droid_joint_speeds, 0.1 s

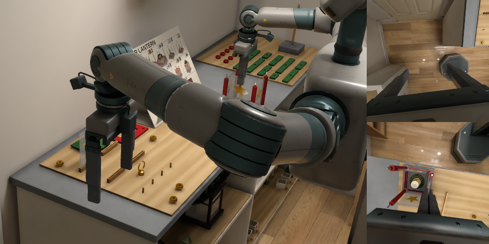R joints 71 87 -77 96 -92 84 14, 464 -647 176, 1 0 -100, 9 100 0, 2. L joints -7 113 17 118 115 -88 32, 427 476 391, 0 0 -100, 0 -100 0, 128. Torso joints 785. Base. Camera -44 1377 1068, 30 -83 -47, -92 -38 8

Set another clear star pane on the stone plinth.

[0.00, 0.00, 0.00, 0.00, 0.00, 0.00, 0.00, 1.00, 0.00, 0.00, 0.00, 0.00, 0.00, 0.00, 0.00, 0.00, 0.000, 0.000, 0.000, 0.00]
